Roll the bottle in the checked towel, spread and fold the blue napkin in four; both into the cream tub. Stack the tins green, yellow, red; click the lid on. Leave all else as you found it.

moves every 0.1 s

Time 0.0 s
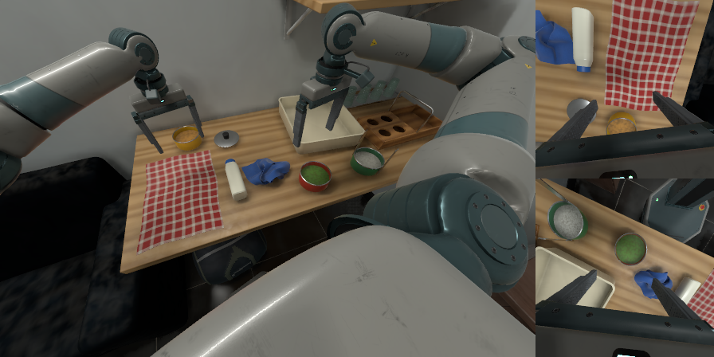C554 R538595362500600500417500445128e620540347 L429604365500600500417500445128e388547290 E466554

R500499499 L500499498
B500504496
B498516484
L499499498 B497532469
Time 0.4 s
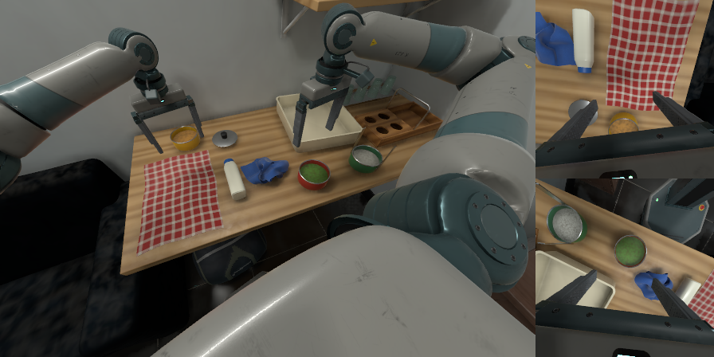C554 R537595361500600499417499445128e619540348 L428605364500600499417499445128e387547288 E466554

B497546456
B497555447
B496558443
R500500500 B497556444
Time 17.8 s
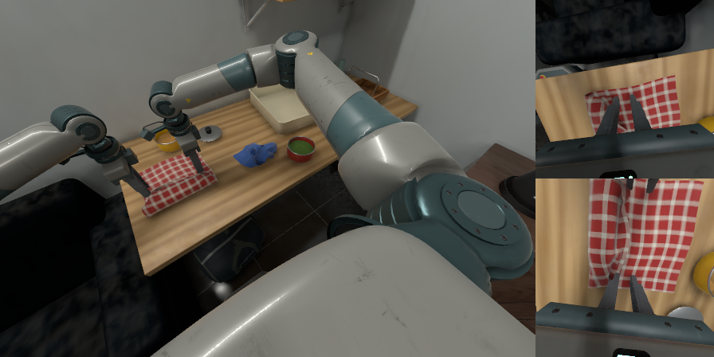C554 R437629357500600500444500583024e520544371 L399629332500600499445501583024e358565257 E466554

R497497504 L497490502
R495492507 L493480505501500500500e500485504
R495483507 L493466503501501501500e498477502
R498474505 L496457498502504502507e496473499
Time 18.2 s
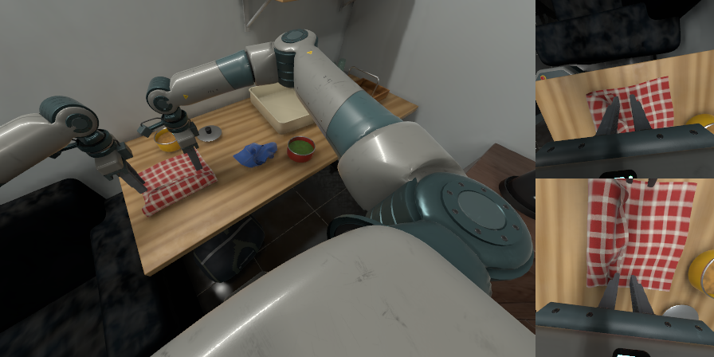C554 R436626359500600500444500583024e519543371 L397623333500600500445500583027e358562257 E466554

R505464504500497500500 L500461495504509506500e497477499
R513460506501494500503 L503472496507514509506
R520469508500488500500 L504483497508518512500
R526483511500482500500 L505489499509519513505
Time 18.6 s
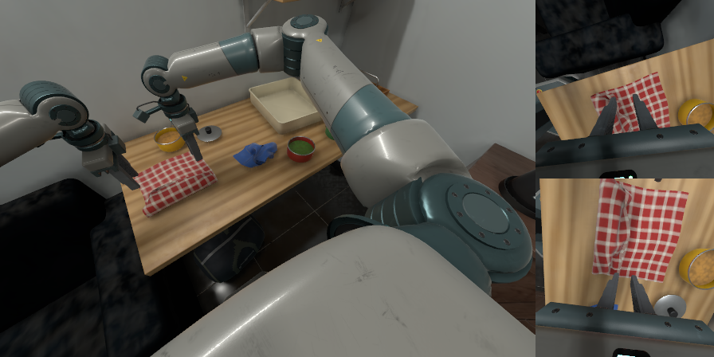C554 R439616361500600500438500579027e523537372 L397614332491599508458489590043e357556256 E466554

R530497514500478500500 L507491499509520513500
R534505516500476500500 L508492500509520513506
R536509517500476500500e532505506 L510493499509521513500
R537510516500476499504e532505505 L511493500509521513506
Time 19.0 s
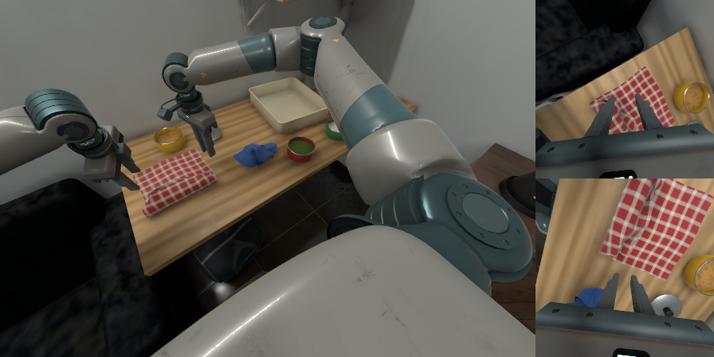C554 R450617366500600500420500560028e533538373 L400612332480596521482475595055e356553255 E466554

R537510517500476499500 L511494500510521513500
R537510516500476500500 L511495501510520513505
R537511517500476500500 L510496502509520513500
R537511517500475500504 L511496502508520514500
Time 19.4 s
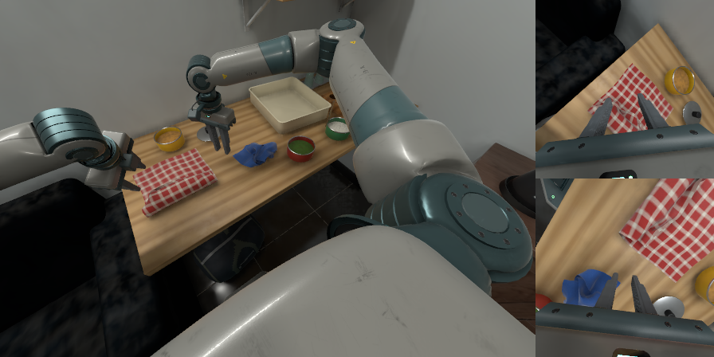C554 R461620372500600500407500537036e544539375 L403610332473589536507465593059e355552255 E466554

R537511517500475500500 L511497503507518516500
R535510516500477500500 L512499503505517518500
R530508513500480500500 L512501504504515520500
R524507510501485499500 L512502505503514521500
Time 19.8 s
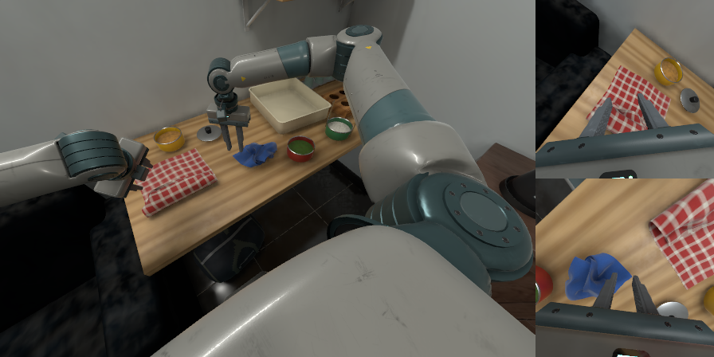C554 R470623376499600500401500516035e555542375 L406610333466582546528463588059e357551258 E466554

R515504506501490499500 L512503506504514521500
L512504507504514522500
L512504508504514522500
L513505508503514522500
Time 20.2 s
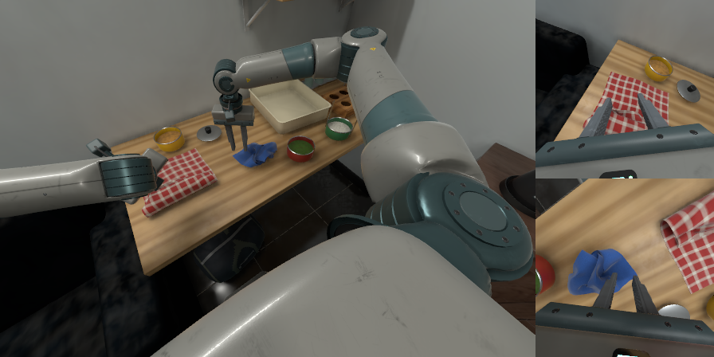C554 R474624378500600500400500507035e558543375 L410611336454569556552470580059e363551266 E466554

L513504508503513522500
L513505508503514522500
L513505508503514522500
R500499499 L513505508503514521500
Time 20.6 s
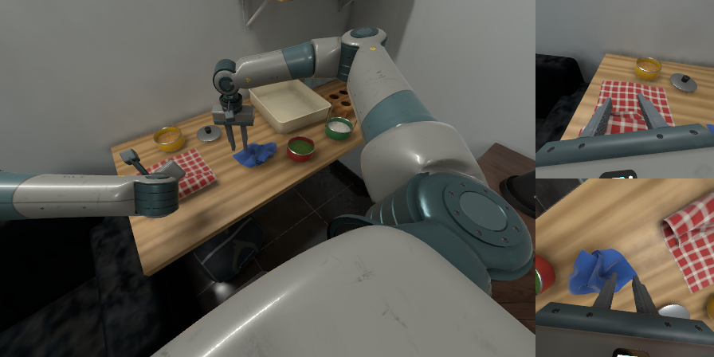C554 R474624378500600500400500507035e558543375 L414613339448555566569482570059e369551274 E466554

L514504508504514521500
L514504507504513520500
L512503506503511518500
L510503505502509514500
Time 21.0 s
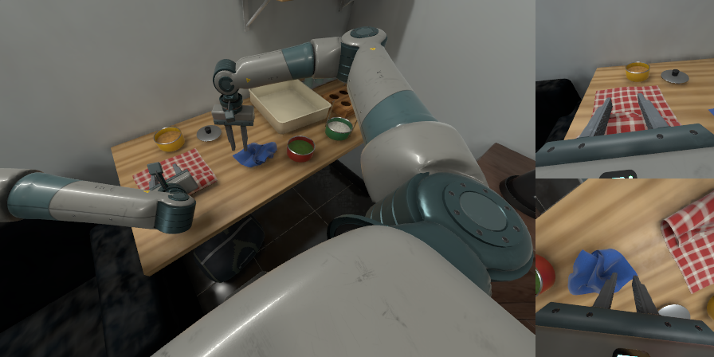C554 R474624378500600500400500507035e558543375 L418615342448541575581496559059e376552281 E466554

L506501503501506509500
hold
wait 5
L499500498
hold
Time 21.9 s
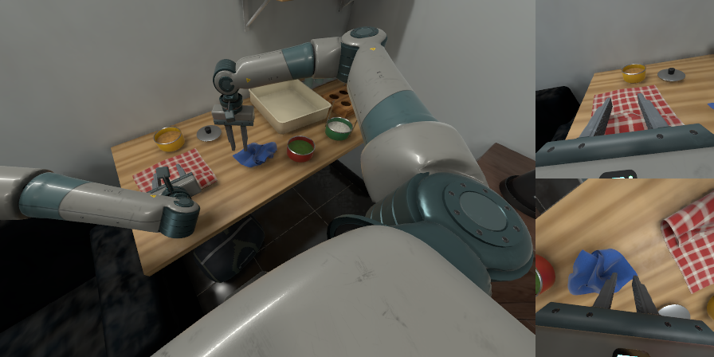C554 R474624378500600500400500507035e558543375 L419615342448538577583500556059e378552283 E466554

hold
hold
hold
R500506499500498500500 L503506493e504503503
R501513499500496500500 L506513489e506512504
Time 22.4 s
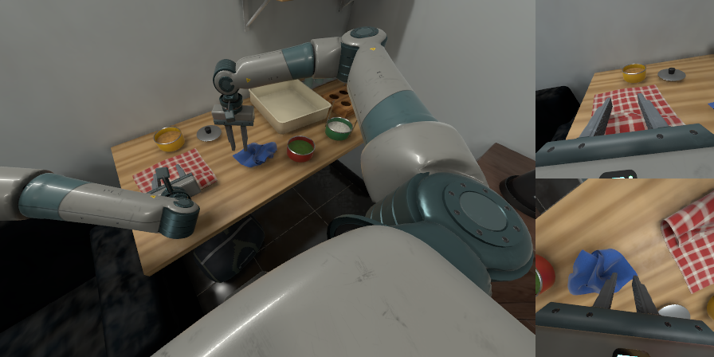C554 R474625378500600500400500507035e558543375 L419616342448538577583500556059e378552283 E466554

R501521499500495500500 L508520486e508519505
R501525499 L506523490e506522503
R500525499 L498519502e502514500
R500522499 L488515516e498504497
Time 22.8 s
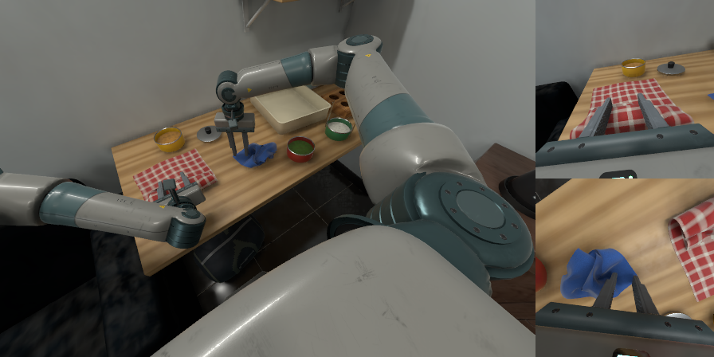C554 R474632378500600500400500503035e557547375 L420622340448537577583500556059e381558284 E466554

R499515499 L479515529
R499508499500500500488 L472518540
L467519546
R500503500500500500490 L464521549
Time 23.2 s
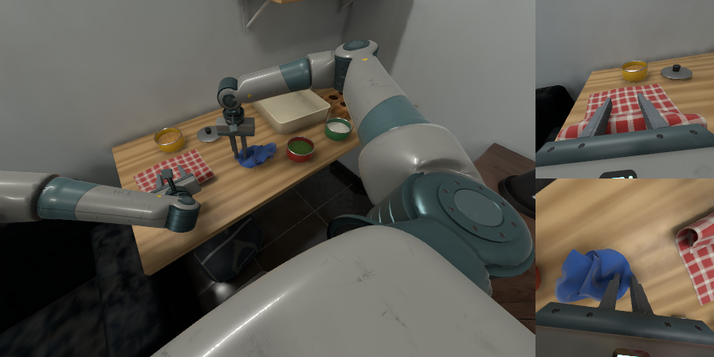C554 R474636379500600501400500503024e556549376 L413623351448537577583500556059e377555284 E466554

R500503500 L463524551
R500503500500500500493 L464524550e498505498
R501502500500500499493 L469517543
R501502499500500499495 L473514536
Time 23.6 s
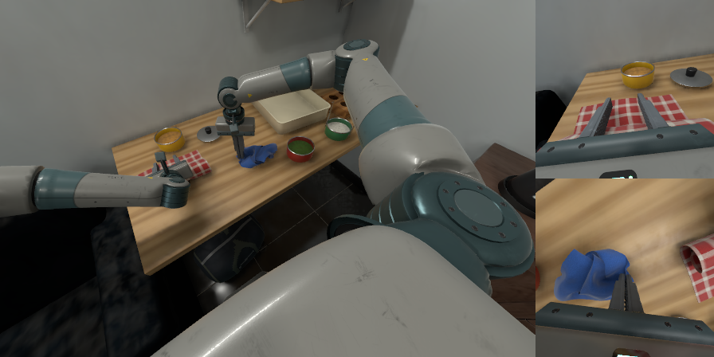C554 R474635379499600501400499503003e557549376 L403628367448540576583500556060e376553282 E466554

R501501499 L480504526
R500499499 L488491514
R501489499 L496476493
R501476498500500500500 L503464473
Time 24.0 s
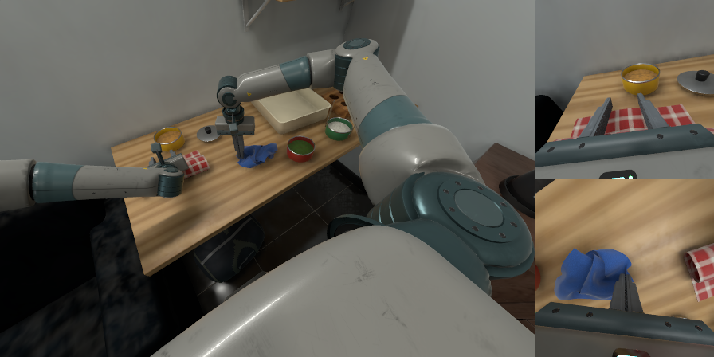C554 R474635378500600500400500503002e557548375 L398627372449540576583501556059e376551280 E466554

R501456497500501501500e503478499 L508464455
R500440497499504501500e506469498 L511471445502500501460
R500430496497510502500 L509479449501500501460
R499427495495515503500 L507486458501499500474
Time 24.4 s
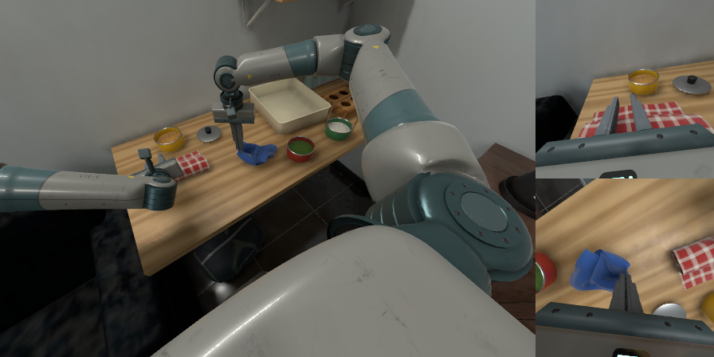C554 R474622378499600500400499505002e559540374 L401618360449538577583500555027e371546276 E466554

R499426494494519504500 L504491474e495495495
R500426493494521505500
R500425493494522505500 L501498494
R500425492493522505500e510470493
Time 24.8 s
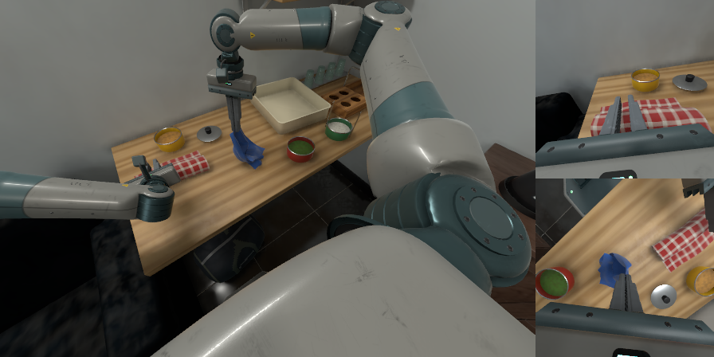C554 R474597376493600494404495528002e564531373 L402616352448538577583500556016e370545274 E466554

R499425491493522505500e508469492
R499426490493522505500e507468491
R498427489493522505500
R499428488492522504500
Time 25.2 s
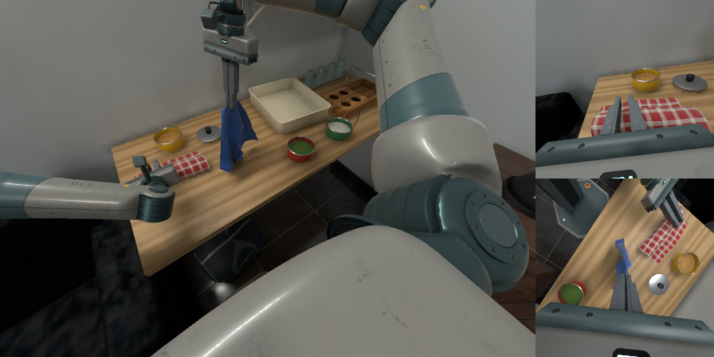C554 R474573374485598489414493550002e567521370 L402616351448538577583500556016e370545275 E466554

R499430486491523504500
R498432485491523504500 L500499499
R498434483490523504500e501473490
R498436482490522503500e500473490
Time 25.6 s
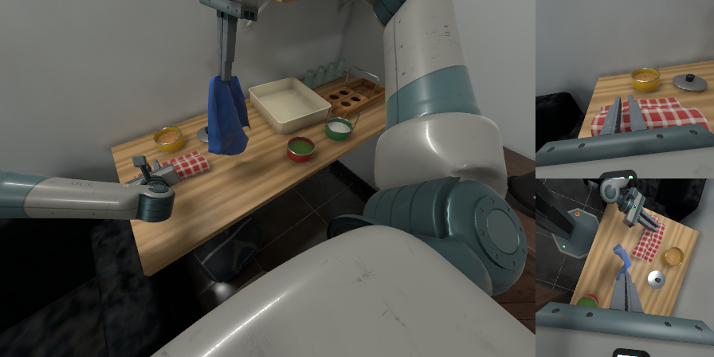C554 R473552370478596485429495571002e568513367 L402616351448538577583500556016e370545275 E466554

R498445484491519503500e499476491
R498457487493514502500
R499473491496509501500
hold
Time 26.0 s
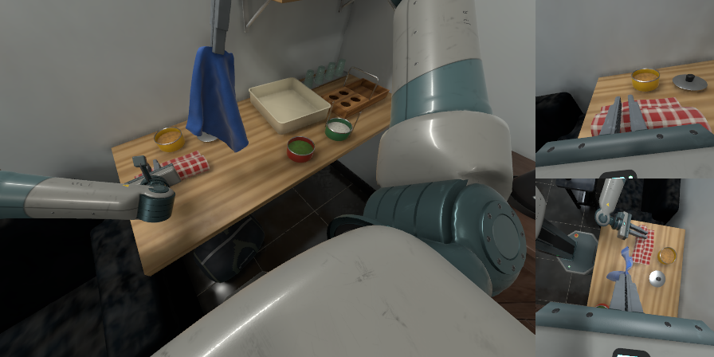C554 R473537366472594481443500582002e569506364 L402616352448538577583500556016e370545275 E466554

hold
hold
hold
hold
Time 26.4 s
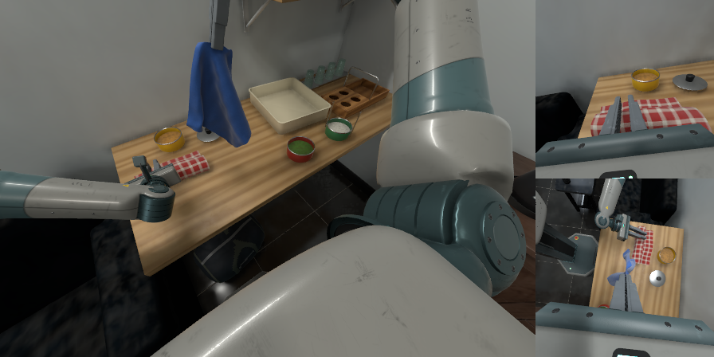C554 R473536366472594481444500583002e569506364 L402616351448538577583500556016e370545275 E466554

hold
R499499498
hold
R498500498
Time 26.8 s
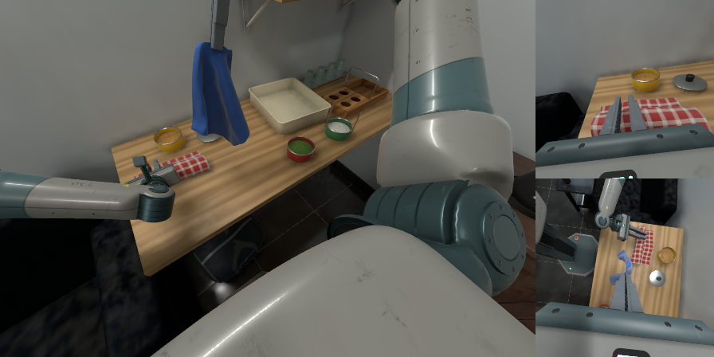C554 R473536366472594481444500583002e568506364 L402616351448538577583500556016e370545275 E466554

R499500498
hold
R500499498
hold
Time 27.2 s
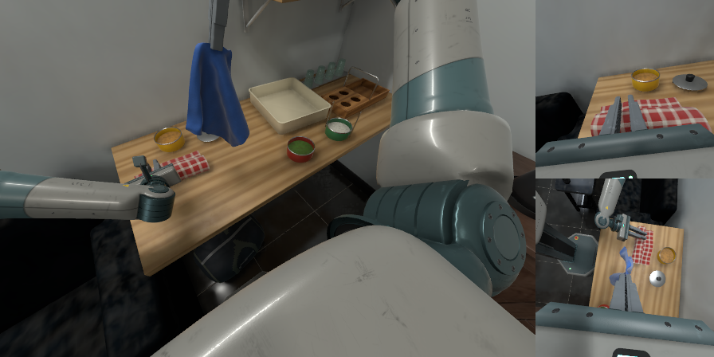C554 R473536366472594481444500583002e568506364 L402616351448538577583500556016e370545275 E466554

hold
hold
hold
hold
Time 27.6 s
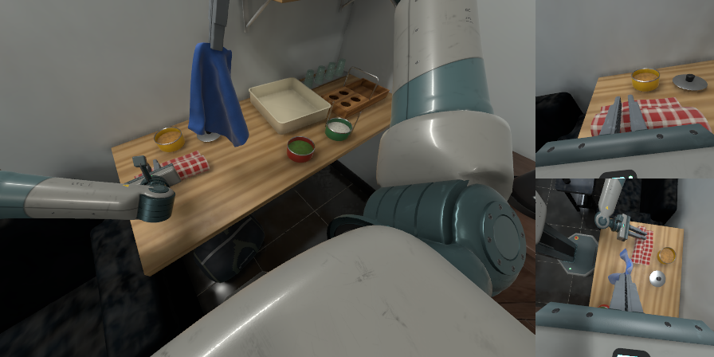C554 R473536366472594481444500583002e568506364 L402616351448538577583500556016e370545275 E466554

hold
hold
hold
hold
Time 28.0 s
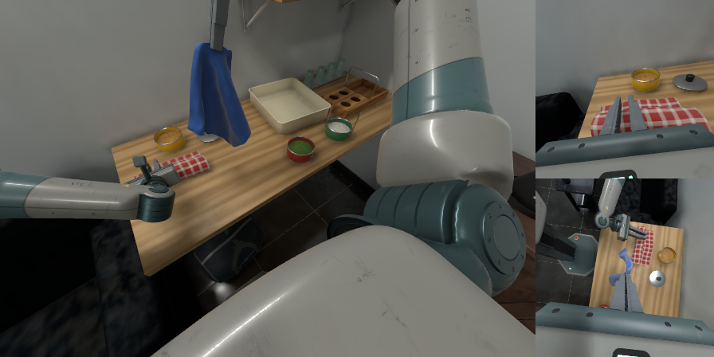C554 R473536366472594481444500583002e568506364 L402616351448538577583500556016e370545275 E466554

hold
hold
hold
hold
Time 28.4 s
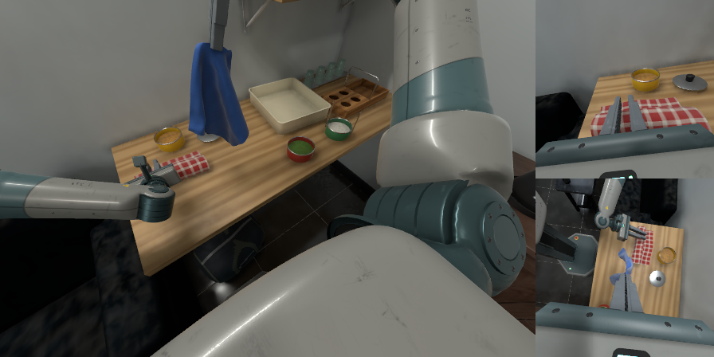C554 R473536366472594481444500583002e568506364 L402616351448538577583500556016e370545275 E466554

hold
hold
hold
hold
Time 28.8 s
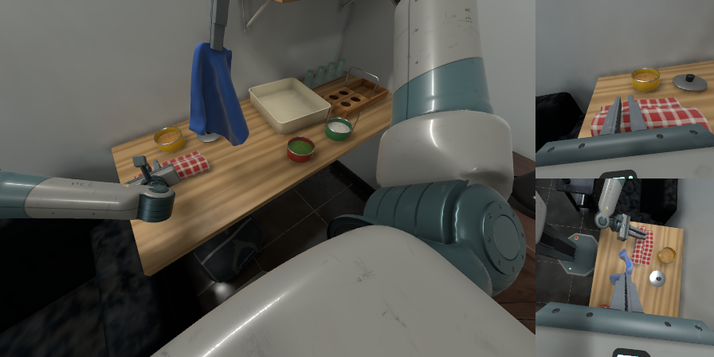C554 R473536366472594481444500583002e568506364 L402616351448538577583500556016e370545275 E466554

L502507497
L503515494
L505521492
L504522493
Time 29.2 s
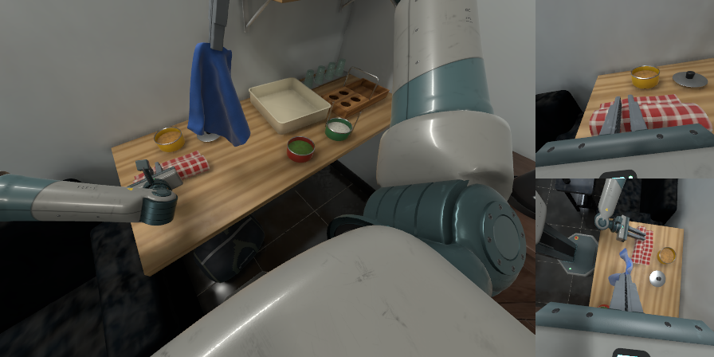C554 R473536366472594481444500583002e568506364 L403619350448538577583500556016e370548275 E466554

L498518502
L491516512
L482519524498501499500
L475521534
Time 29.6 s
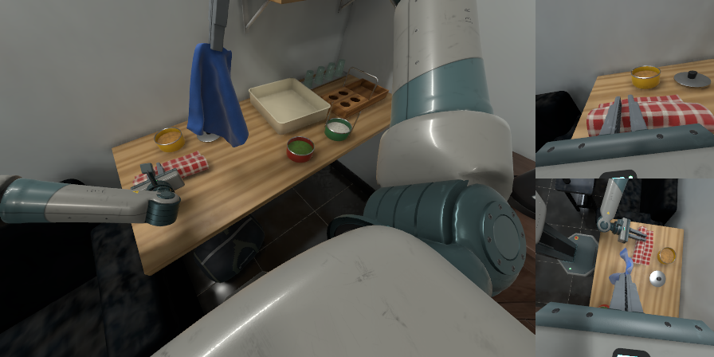C554 R472536366472594481444500583002e568506365 L400622354447535578583500556016e370551277 E466554

L470523541e495513494
L468523544e495517494
L466527545e498520497
L467529543e501520500
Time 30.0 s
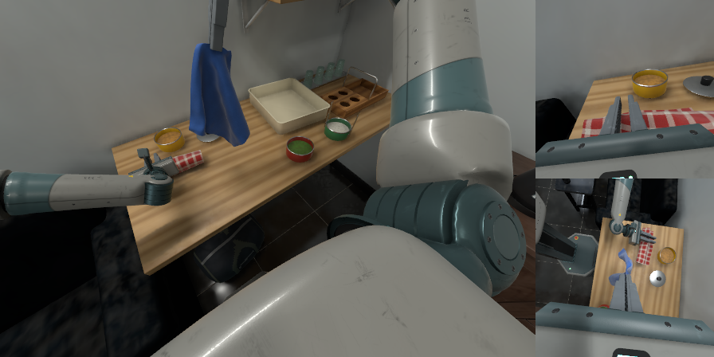C554 R472536366472594481444500583002e567506365 L391625369448537577583501556016e369552276 E466554

L471521537
L478515528
L483502520
L488490512502500500500
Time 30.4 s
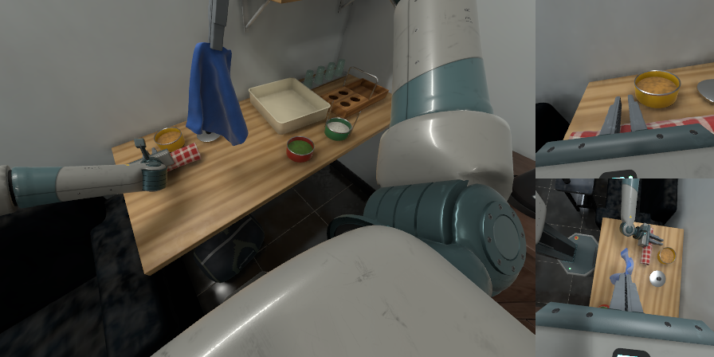C554 R472536366472594481444500583002e568506365 L385627378448540576583500556016e370554276 E466554

L494480501502498496500
L499472492502495490500
L505470482501492484500
L509475475499490480500
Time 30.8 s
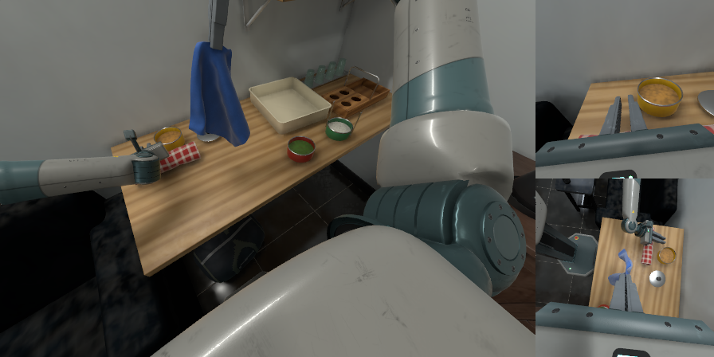C554 R473536365472594481444500583002e569505363 L384621377449544574580493559016e368549272 E466554

L510481472498490478500
L510485472498489477500e486484482
L510486472498489476500
L511486472498489476500
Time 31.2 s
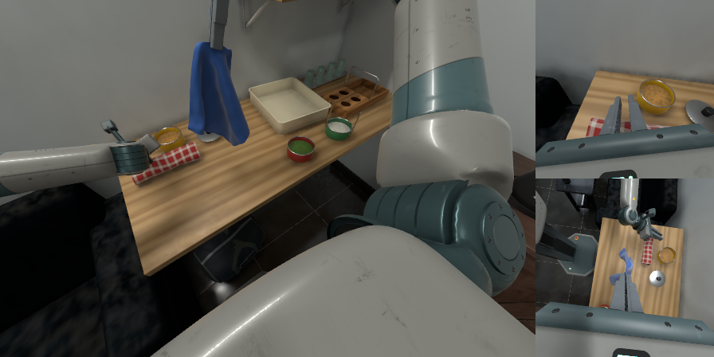C554 R473536366472594481444500583002e568505364 L387616369453557567569476568016e364544267 E466554

L511484471497489476500
L512484471497490476500
L512485471497489476500
L512485471497490476500
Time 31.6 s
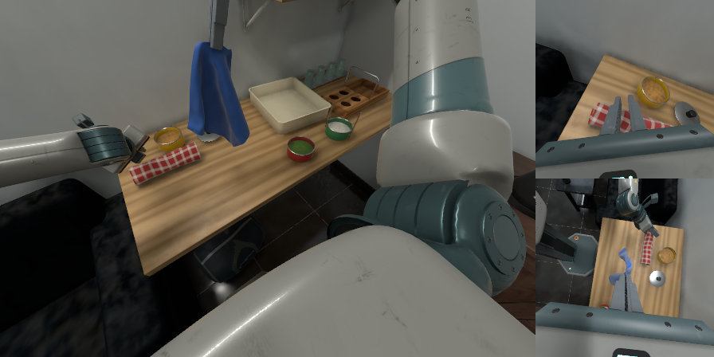C554 R473536365472594481444500583002e568505364 L390611360462570560552462576016e359540260 E466554

L512485472497489476500
L512484472497489476500
L513484472497489477500
L513484471497489477500
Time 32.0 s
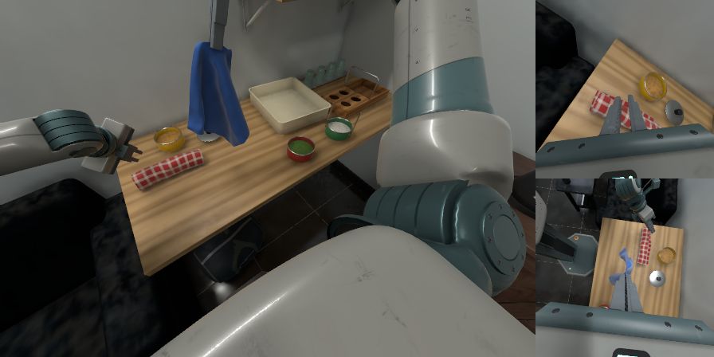C554 R473536366472594481444500583002e568505364 L394606352475580554532454583016e355539253 E466554

L511484471497490476500
L511485471498490476500
L509486471498489476500
R499499497 L508487470497489476504e487502468
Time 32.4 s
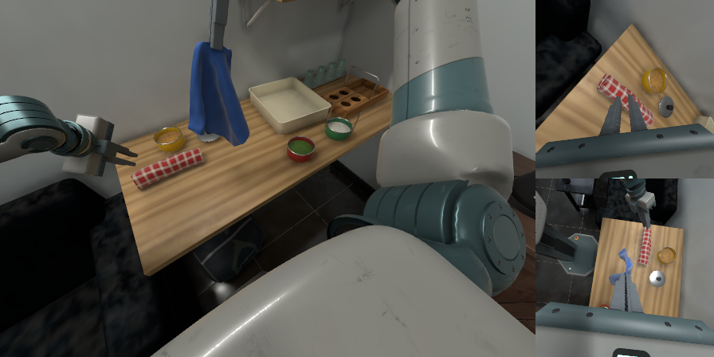C554 R473536366472594481444500583002e568505364 L397602344488586550513451586016e350539243 E466554

R492500489 L507488471497490476500e487503466
R483502478 L506488472496492475504
R471504463 L505489472496493475500
R460507452 L503490472496494475505
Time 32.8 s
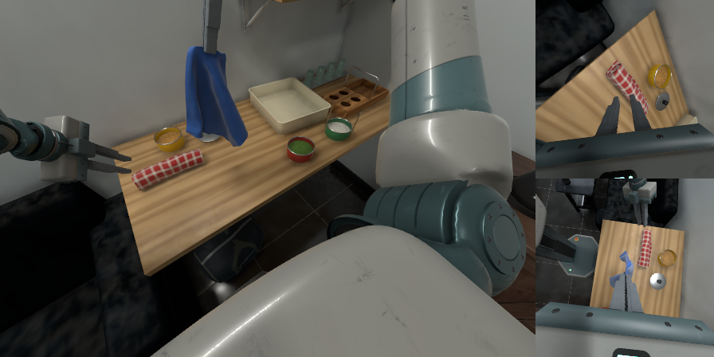C554 R468537361472594481444500583002e565504364 L399599334509588547488455588024e346540232 E466554

R453513446e463489499 L502491472497494475500
R449518446 L501491472497494474505
R448525450 L500491472496494474500
R449529455 L500490472496494474504
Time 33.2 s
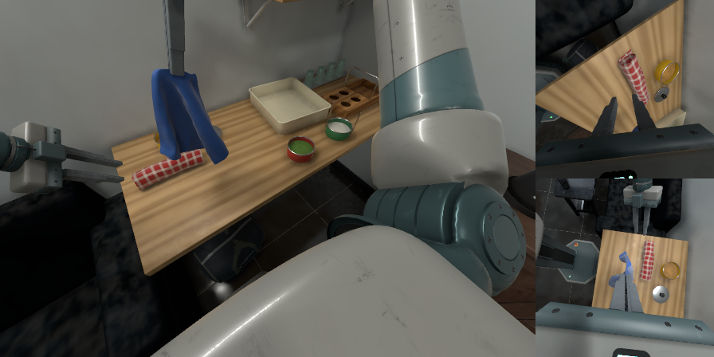C554 R453542345473594481444500583002e553501364 L400596326529585545471464588034e343545220 E466554

R456529464 L500491473496494475500
R465525472 L499491473496494475505
R478516483e478502500 L499491472497494475500
R490508491 L499490472497493475504
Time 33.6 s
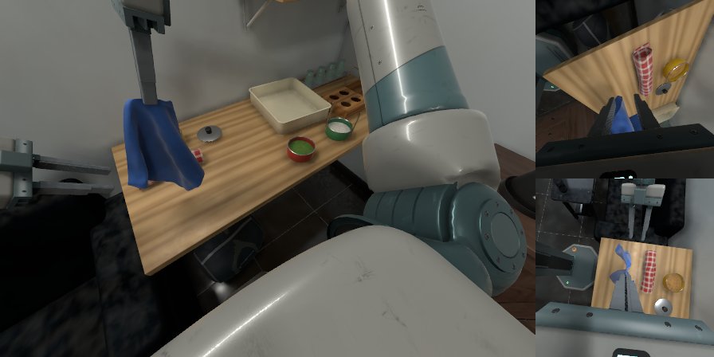C554 R441550335473594481444500583002e541501364 L399593317548576543457478587043e342550207 E466554

L499490473497493475500
L499490474496494476500
L499491478497495479500
L499493482497496483500
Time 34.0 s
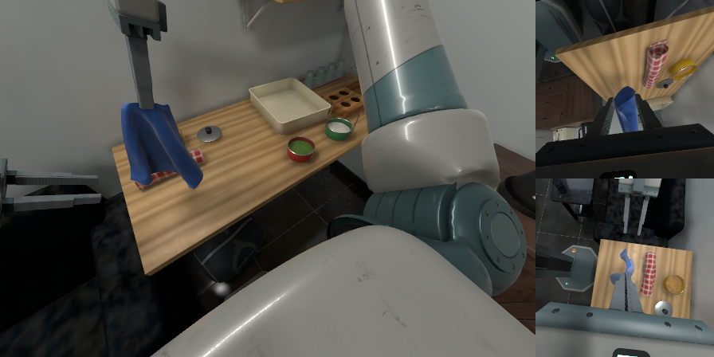C554 R439551334472594481444500583002e541501364 L398591310562564545447492585047e342555195 E466554

hold
L501497494499499494503
hold
hold
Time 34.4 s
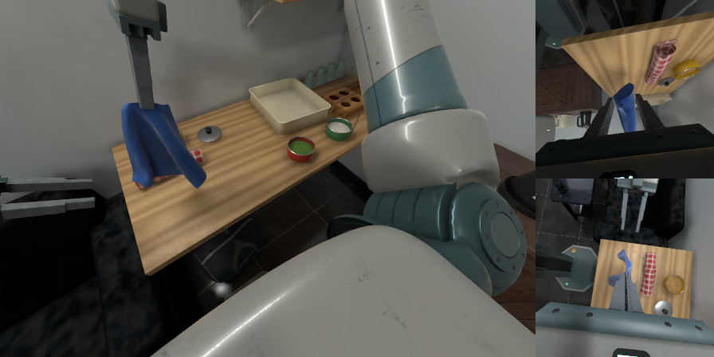C554 R439551334472594481444500583002e541501364 L398590307568557546444500583050e342556192 E466554

hold
hold
hold
hold
